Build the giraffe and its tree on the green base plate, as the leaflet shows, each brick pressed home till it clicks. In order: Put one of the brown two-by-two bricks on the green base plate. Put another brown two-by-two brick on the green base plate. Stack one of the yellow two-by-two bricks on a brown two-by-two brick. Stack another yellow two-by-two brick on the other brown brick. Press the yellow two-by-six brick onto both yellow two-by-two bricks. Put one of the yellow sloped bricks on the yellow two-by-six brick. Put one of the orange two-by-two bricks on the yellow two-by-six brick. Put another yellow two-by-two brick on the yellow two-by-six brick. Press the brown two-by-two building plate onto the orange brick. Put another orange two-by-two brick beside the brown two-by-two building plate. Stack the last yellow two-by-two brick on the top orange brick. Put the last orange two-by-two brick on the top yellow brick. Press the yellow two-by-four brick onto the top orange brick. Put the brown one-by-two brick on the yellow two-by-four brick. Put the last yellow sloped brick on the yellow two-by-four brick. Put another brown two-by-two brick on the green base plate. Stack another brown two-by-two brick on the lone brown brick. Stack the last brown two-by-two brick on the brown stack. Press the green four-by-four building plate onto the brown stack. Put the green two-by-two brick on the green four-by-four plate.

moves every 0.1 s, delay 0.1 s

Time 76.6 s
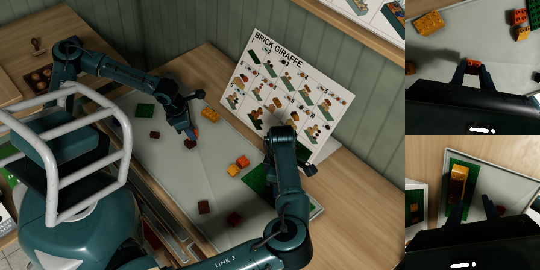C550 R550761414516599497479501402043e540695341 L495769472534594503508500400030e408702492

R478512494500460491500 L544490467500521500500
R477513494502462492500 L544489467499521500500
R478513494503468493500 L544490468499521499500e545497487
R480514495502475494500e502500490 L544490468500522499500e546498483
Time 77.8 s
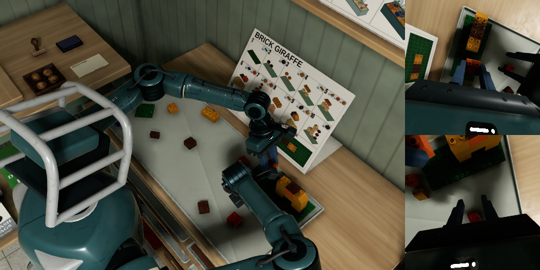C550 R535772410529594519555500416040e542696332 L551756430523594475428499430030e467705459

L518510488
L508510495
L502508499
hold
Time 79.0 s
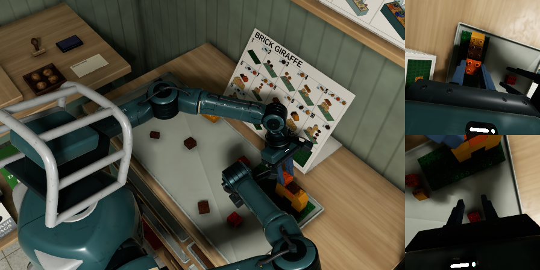C550 R535772410529594519555500416040e542696332 L558760425523594474426500433030e471709454

L502502498e501498497
L501504499e500498499
L500508499
L501512499
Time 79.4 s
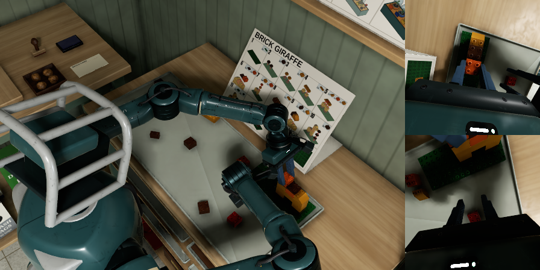C550 R535772410529594519555500416040e542696332 L558761425523594475426500433030e472708452

L501513499
L500510499
L500506499
L500502500
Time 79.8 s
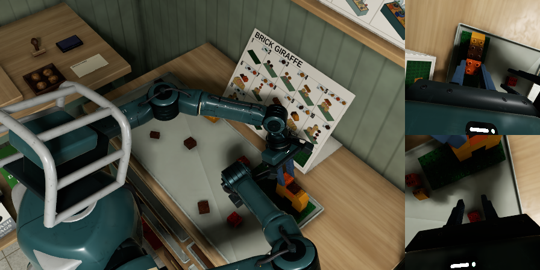C550 R535772410529594519555500416040e542696332 L558762425523594475426500433030e472709453

L500501500
hold
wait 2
L500501500500501500513
hold
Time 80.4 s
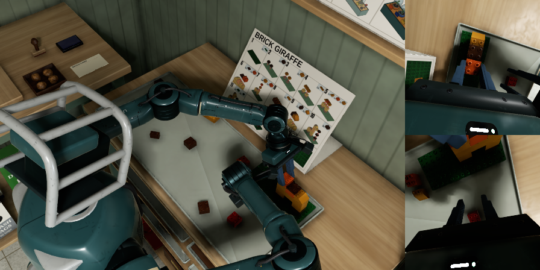C550 R535772410529594519555500416040e542696332 L558762425523594475426500433030e472709453

hold
hold
R498500502 L498494501
R495500507 L496485504
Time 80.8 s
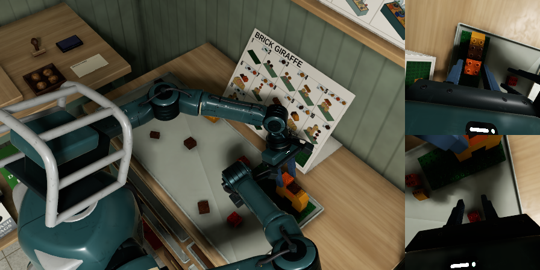C550 R535772410529594519555500416040e542696332 L558762425523594474425500434043e472709453

R493500511 L493475509
R492500512 L488467514
R490500514 L480468521500502500500e482481522
R488500518 L472478529500503501500e475485529
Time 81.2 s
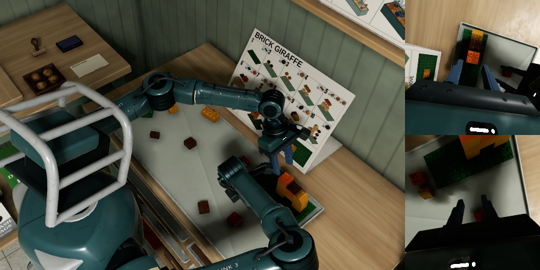C550 R532772414529594519555500416040e541696337 L554750429523594474425501434043e469704457

R487500519 L467492535500503501500e470494534
R488500518 L465504537499503500500e465501536
R489500516 L463511538499503500500
R490500514 L463513538500504501500
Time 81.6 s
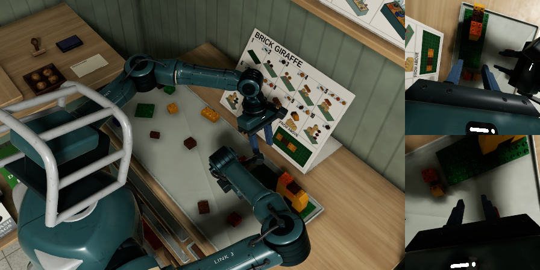C550 R526772423529594519555500416040e538697348 L537748447522594473422500438043e452701475

R492500512 L463513538500504501500
R494501509 L463513537500504501500e465506522
R495500507 L463513537500504500500e465504519
R496500505 L463512538500504500500
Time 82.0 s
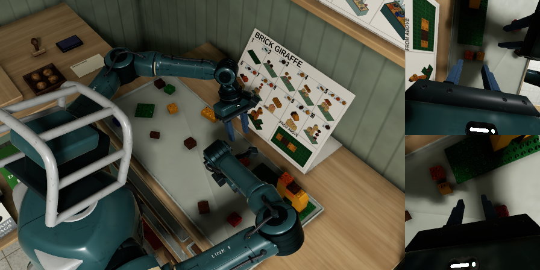C550 R523772427529594519555500416040e537697351 L523753461520594472418500442043e440704483

R498500504 L463512538500504501500
L464513538500504501500
L464513538500504500500
L463513537500504500500e469504507
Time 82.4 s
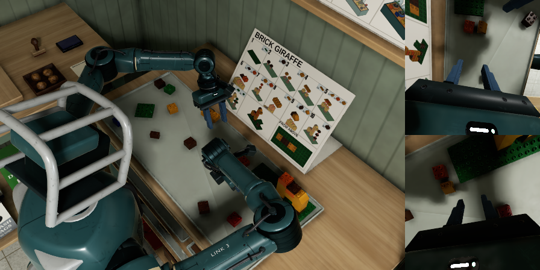C550 R522772428529594519555500416040e536698353 L507759478518594471415500447043e424708490

L463512537500504500500
L464512538501504501500
L463513538501504501500
L463513538500503500500
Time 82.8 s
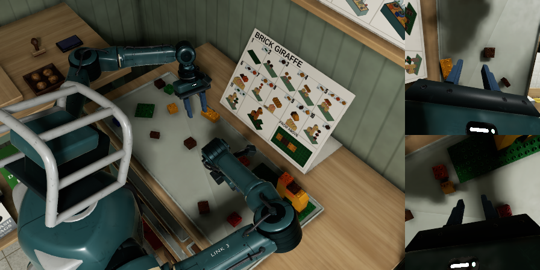C550 R522772428529594519555500416040e536698353 L491764495516594470412500453043e411710492

L464512537500503500500
L467512535500503501500
L471512530e489502499
L477513523500501500500e492502499
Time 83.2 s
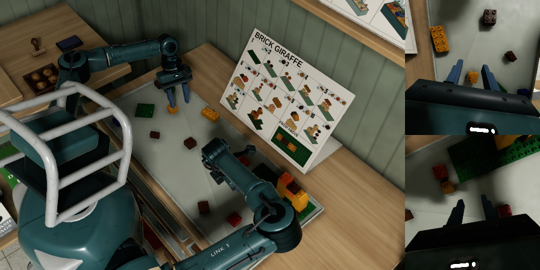C550 R522772428529594519555500416040e536698353 L475770512515594469410500457043e401714493

L485512516501501500500e495503500
L492511508e499504500
L497507503e500501501
hold
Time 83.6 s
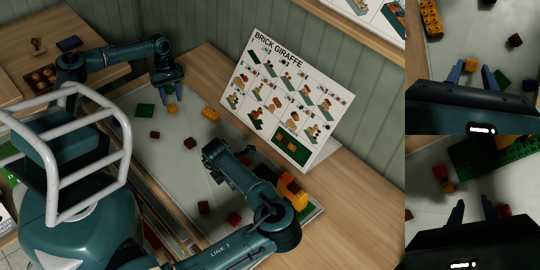C550 R522772428529594519555500416040e536698353 L470774516514594469409500458043e400715493

hold
hold
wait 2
L500506500
L500513500
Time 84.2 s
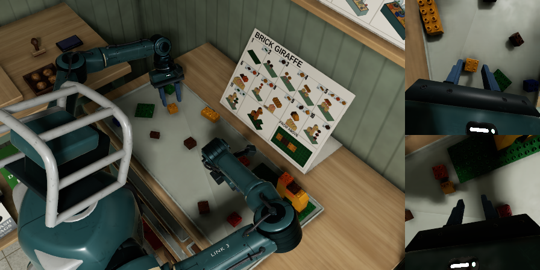C550 R522772428529594519555500416040e536698353 L470776516515594469410500457043e400715493

L500515500
L500513500
L500510500
L500507500
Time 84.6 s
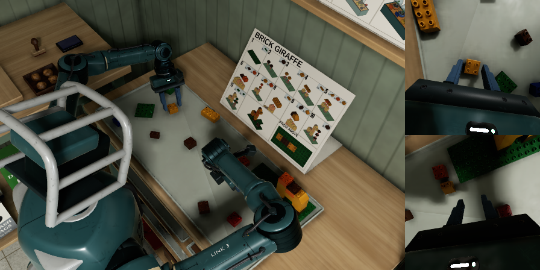C550 R522772428529594519555500416040e536698353 L470781516514594469410500457043e401717493

hold
hold
hold
L500500500500500500460
L500500500500500500460
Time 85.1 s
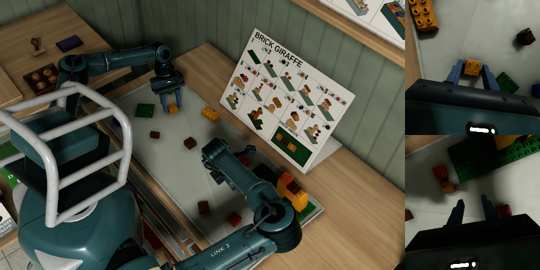C550 R522772428529594519555500416040e536698353 L470782516514594469410500457039e401718493

L500500500500500500461
hold
hold
hold
L500495499
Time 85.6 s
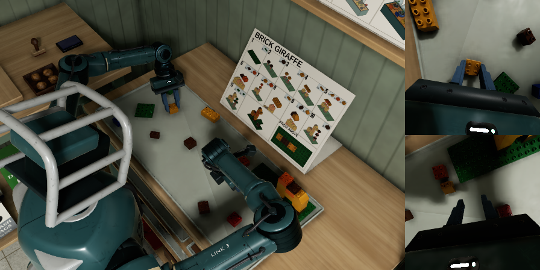C550 R522772428529594519555500416040e536698353 L470782516514594469410500457030e401718493

L502487498
L508480492
L518479482499499500500
L528482472499498500500
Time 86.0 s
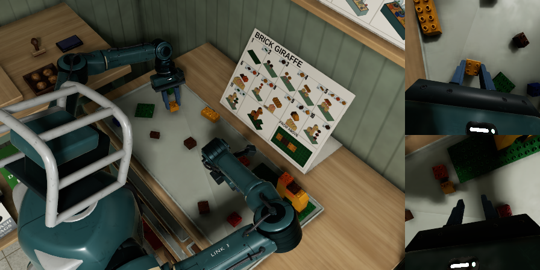C550 R522772428529594519555500416040e536698353 L472777515515594469410500457030e400716493

Re500500500 L534485466500498500500e514492500
L536488463500497500500e518492500
L536489462500497500500e519495499
L536490462499497499500e523496499
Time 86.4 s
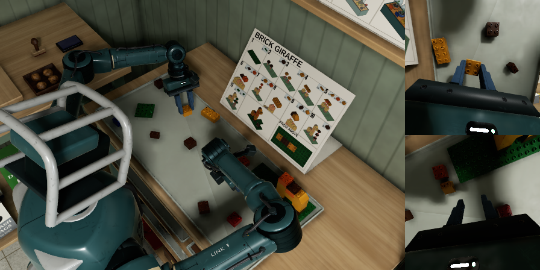C550 R522772428529594519555500416040e536698353 L485770501515594470411500454030e406713493

L536490463499496499500e525494497
L536490463500496500500
L536489462500496500500
L537488462500496499500
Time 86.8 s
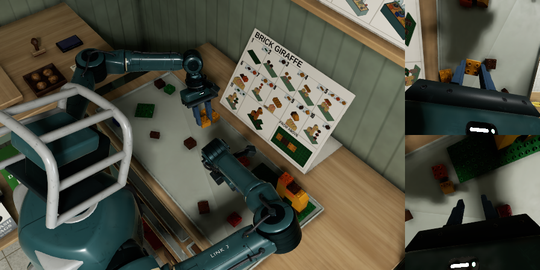C550 R522772428529594519555500416040e536698353 L503765482517594471414500449030e421710491

L537490463500496499500e533492491
L537489463500496500500
L536490463500496500500
L536490463500496500500
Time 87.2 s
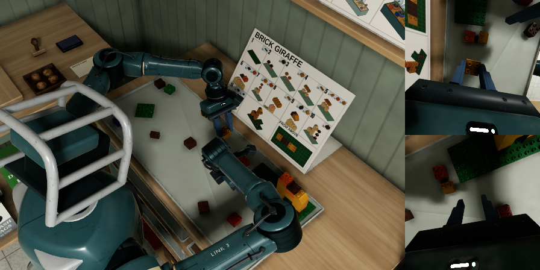C550 R522772428529594519555500416040e536697353 L517761468519594472417500444030e432708487

L536489463500496499500e535493481
L536489463500496499500e535492478
L537489462500496499500e536492474
L536490463500496500500e535494471
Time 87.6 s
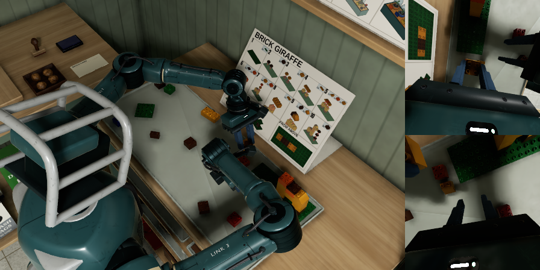C550 R522772428529594519555500416040e536698353 L535756449521594473421500439030e452704476

L536490463500497500500e535495467
L535491464500497499500e533496465
L532493466500497499500
L527498472
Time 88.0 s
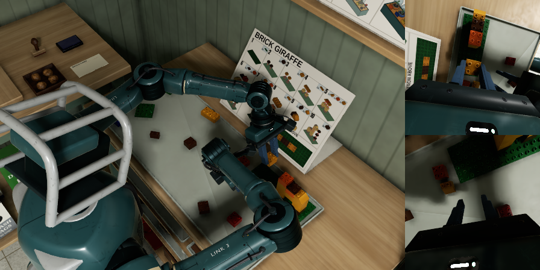C550 R522772428529594519555500416040e536698353 L549752435522594474424500435030e463703464

L521505479
L513510488
L505511495
L501508499500499500500
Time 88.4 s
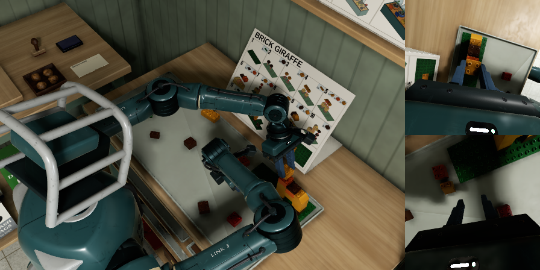C550 R522772428529594519555500416040e536698353 L558754425522594474425500434030e472705452

L500504501
hold
R500500500
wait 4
L501501499
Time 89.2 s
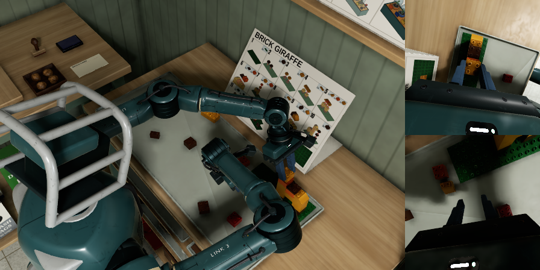C550 R522772428529594519555500416040e536698353 L558756425523594474425500434030e472706452

L502501497
L502502497
L501504498500501500500
L501508499
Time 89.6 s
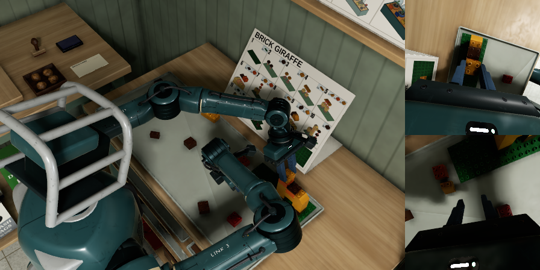C550 R522772428529594519555500416040e536698353 L559756424522594474425500434030e473706451

L501513499
L501512499
hold
L500506500
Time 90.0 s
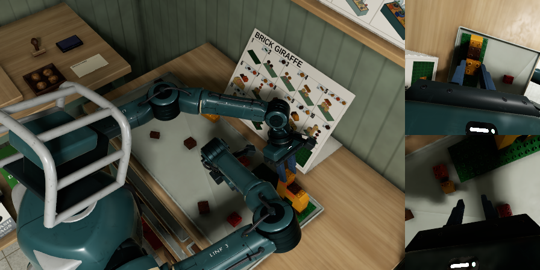C550 R522772428529594519555500416040e536698353 L559757424523594474425500434030e473707451

L500502500
L500501500
L500501500500500500500
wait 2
L500501500500500500513
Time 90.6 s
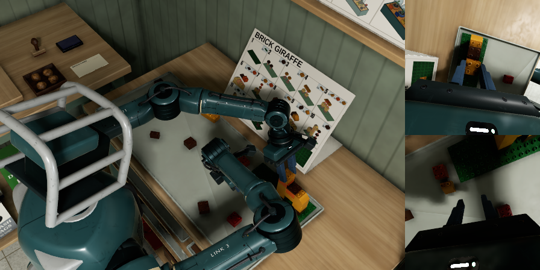C550 R522772428529594519555500416040e536698353 L559757424523594474425500434030e473707452

hold
hold
hold
L499498501
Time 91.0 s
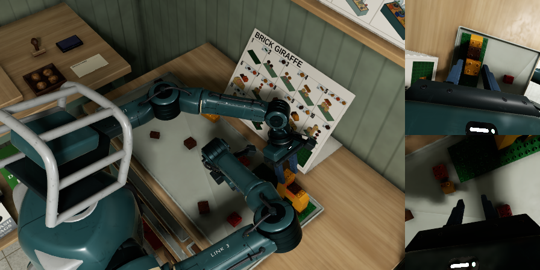C550 R522772428529594519555500416040e536698353 L559757424523594474425500434043e472707452

L498490503e498490502
L496481506e495487505
L491471511e492483510
L487468517500499500500
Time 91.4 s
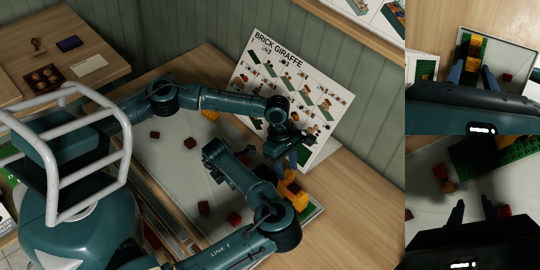C550 R522772428529594519555500416040e536698353 L557751426523594474425500434043e470702454

L482474526
L478488532500499501500
L476502538500498501500
R500500501 L475511542
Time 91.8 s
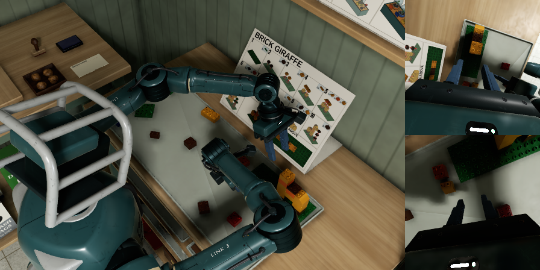C550 R522772428529594519555500416040e536698353 L550742436523594475426500433043e464699462

R501501505 L474517543499498500500e472507530
R502501509 L474519542e471507527
R503502511 L474519542500498500500e471509524
R504502513 L474519543500498500500e473509521
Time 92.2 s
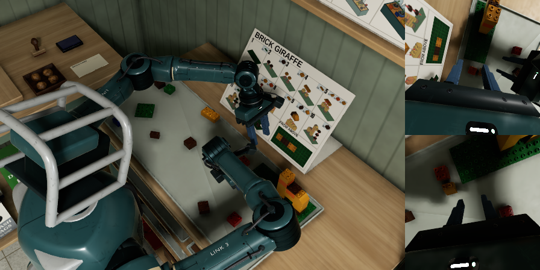C550 R523772430529594519555500416040e535698355 L539749455524594475428500431043e451702476

R505503517 L474519542500498501500
R506503520 L474519542500498501500
R506503522 L474519542500498500500
R507502522 L474519543501497500500
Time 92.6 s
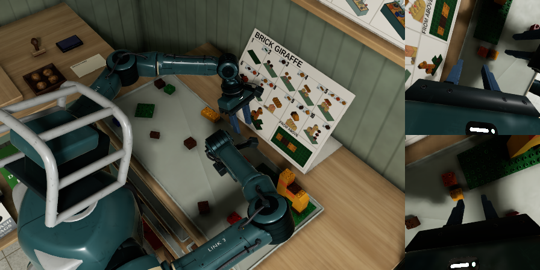C550 R525773438529594519555500416040e533701360 L528757473525594476430500428043e439706484

R506503521 L474518542e478508510
R506503520 L475518541500498500500e482507508
R505503519 L476518540e484508506
R504502517 L478518536500499501500e488510504
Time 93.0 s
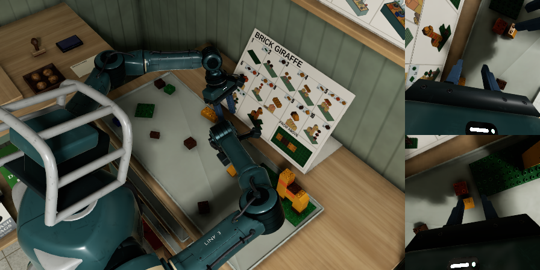C550 R528775448529594518555500416040e528705368 L515766494526594477433500426043e428712489

R505501514 L482515529e491507502
R504501512 L487514521500499500500
R503502510 L493513512
R502501508 L497509505
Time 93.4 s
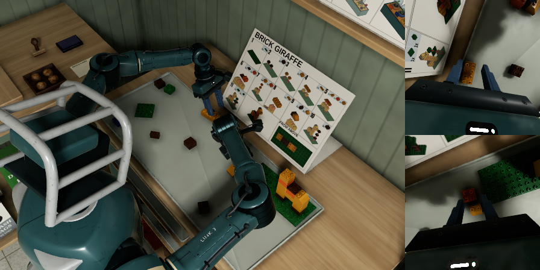C550 R530775453529594518555500416040e525707371 L509772505526594477434500425043e425714490

R501501505 L499505501
R501500504
R501500503
hold
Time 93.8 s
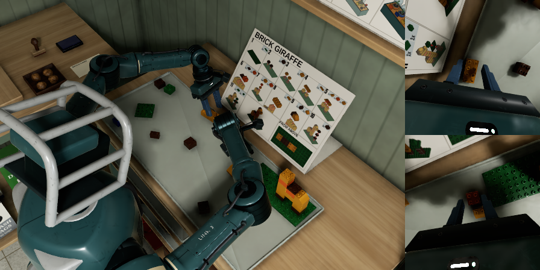C550 R531775456529594519555500416040e523708374 L508775506526594477434500425043e425715490

hold
hold
hold
R500506500
R500512500
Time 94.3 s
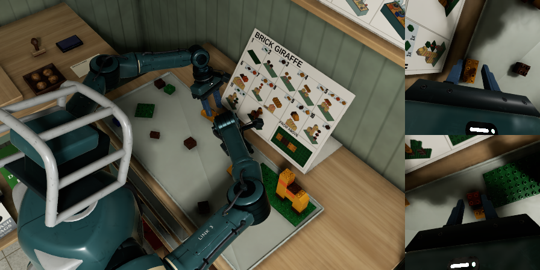C550 R531776457529594519555500416040e523708374 L508775506526594477434500425043e425715490

R500515500
R500513500
R500509500
R500506500
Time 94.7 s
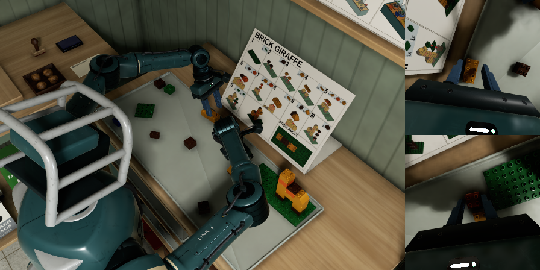C550 R531782456529594519555500416040e523711374 L508775506526594477434500425043e425715490

R500503500
hold
hold
R500500500500500500460
hold
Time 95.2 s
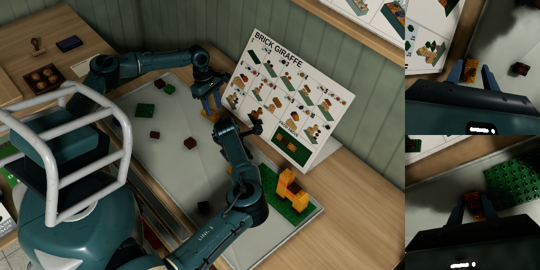C550 R531783456529594519555500416040e523712374 L508775506526594477434500425043e425715490

hold
hold
hold
hold
R500495500
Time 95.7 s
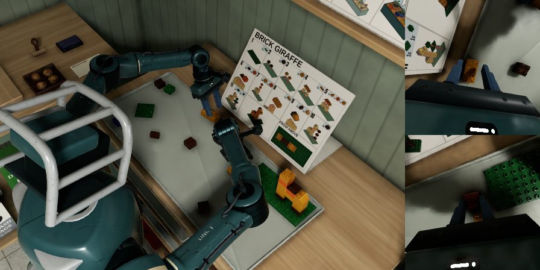C550 R531783456529594519555500416031e523712374 L508775506526594477434500425043e425715490

R500487500
R502477498500504500500
R506467494500512500500
R512462488500522500500
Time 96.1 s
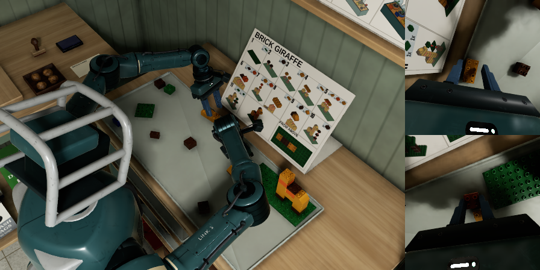C550 R531775456530594518551500414031e523707373 L508775506526594477434500425043e425715490

R518463481499531500500
R523468475499537500500
R525472473500540500500
R525476472500540500500
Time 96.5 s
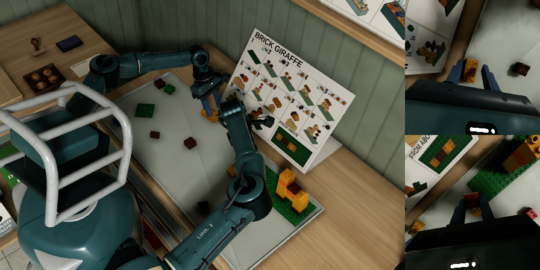C550 R539760447534594502504500400031e524699371 L508775506526594477434500425043e425715490

R525477472499540500500
R525478472499538500500
R524478473499535500500
R522483474499529500500
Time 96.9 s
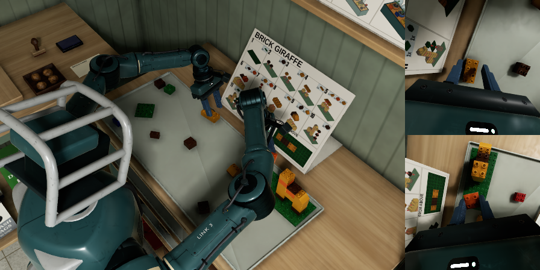C550 R549751436530594484454500411031e524696370 L508775506526594477434500425043e425715490

R519490478500522500500
R515499484500514499500
R509510490500506499500
R504515495
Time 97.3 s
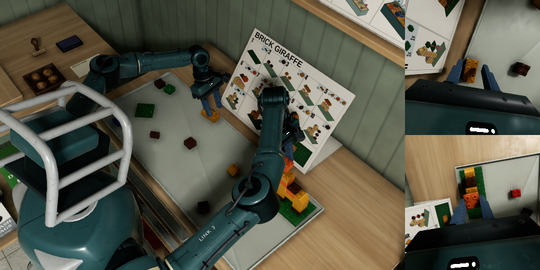C550 R557747426523594475425500433031e527696367 L508775506526594477434500425043e425715490

R501513499500500500500
R501508500
hold
R500502500
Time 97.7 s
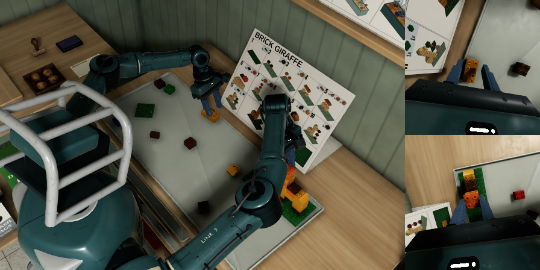C550 R558751425523594475425501434031e528697367 L508775506526594477434500425043e425715490

hold
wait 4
R501501500 L500507500
R502500499 L500513500
R503500498 L499515500
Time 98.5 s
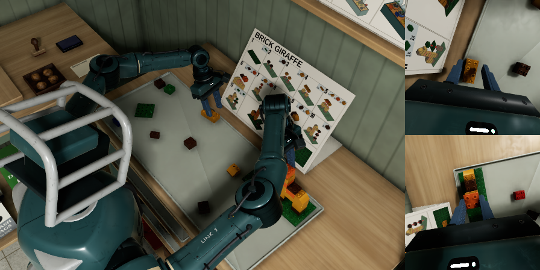C550 R558751425523594475425501434031e527697367 L508776506526594477434500425043e425716490

R503501497 L499514500
R501502498 L500510500
R500504500 L500507500
R500508500
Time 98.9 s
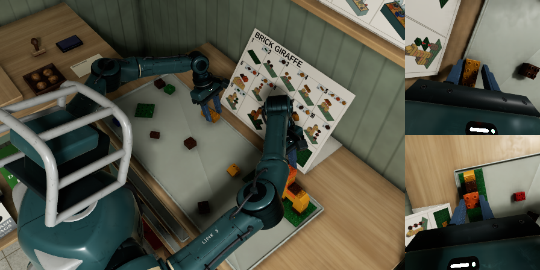C550 R559751424523594475425501434031e528698366 L508782506526594477434500425043e425719490

R500513499
R501512499
R501510500
R500506500
